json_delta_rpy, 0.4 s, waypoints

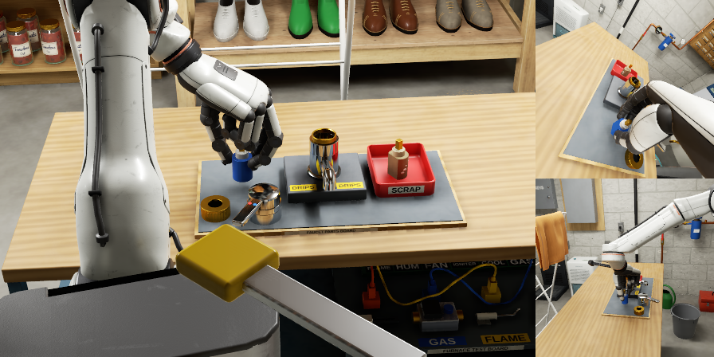R 624 -230 77, -1 0 -100, -36 -93 1, 25, tips 22 43 176, 34 88 178, 8 89 178, -14 60 80, -31 60 73. Camera -642 7 858, 82 -18 -54, -24 -97 -3

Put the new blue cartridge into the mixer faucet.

{"arm": {"position": {"x": -3.6, "y": -16.8, "z": 23.6}, "rotation": {"roll": 0.2, "pitch": -0.1, "yaw": 21.1}, "grip": 0.08, "thumb": {"thumb_x": 3.0, "thumb_y": 35.0, "thumb_z": -13.0}, "index": {"index_x": -3.0, "index_y": -18.0, "index_z": -6.5}, "middle": {"middle_x": 0.1, "middle_y": -18.0, "middle_z": -7.5}, "ring": {"ring_x": -0.1, "ring_y": 1.0, "ring_z": -0.9}, "little": {"little_x": 0.4, "little_y": 0.3, "little_z": -0.2}}}
